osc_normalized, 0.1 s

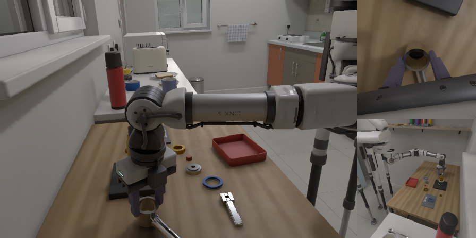R 876 -6 49, 3 -15 -99, -98 -21 0, 48. Base. Camera 1010 450 413, -40 -85 -35, -90 44 -5

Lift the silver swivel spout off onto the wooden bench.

[0.000, 0.000, 0.000, 0.000, 0.000, 0.000, 0.30, 0.000, 0.000, 0.000]
